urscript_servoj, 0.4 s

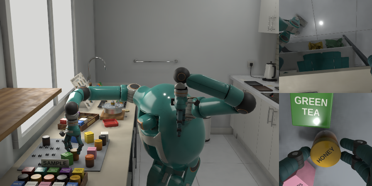R joints 100 53 -74 88 -86 88 -50, 538 -145 62, -2 1 -100, 29 -96 -1, 44, tips 0 -31 145, 12 30 147, -12 30 147. L joints 127 117 -71 129 -53 110 88, 267 359 272, -1 0 -100, 76 65 0, 126, tips 0 75 145, 12 -74 147, -12 -74 147. Torso joints 441. Base. Camera 1205 1229 722, -61 -76 -23, -78 63 0
servoj([1.7518, 0.9321, -1.2919, 1.5381, -1.5020, 1.5386, -0.8812]) # right
rq_move(167) # right
set_thumb([0.000, -0.031, 0.145]) # right
set_index([0.012, 0.030, 0.147]) # right
set_middle([-0.012, 0.030, 0.147]) # right
servoj([2.2235, 2.0368, -1.2454, 2.2587, -0.9193, 1.9167, 1.5317]) # left
rq_move(0) # left
set_thumb([0.000, 0.075, 0.145]) # left
set_index([0.012, -0.074, 0.147]) # left
set_middle([-0.012, -0.074, 0.147]) # left
set_torso([0.441])
set_base([0.000, 0.000, 0.0000])

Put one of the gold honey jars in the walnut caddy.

rq_move(208) # right
set_thumb([0.000, -0.019, 0.143]) # right
set_index([0.012, 0.021, 0.145]) # right
set_middle([-0.012, 0.019, 0.145]) # right
set_base([0.000, 0.000, 0.0001])
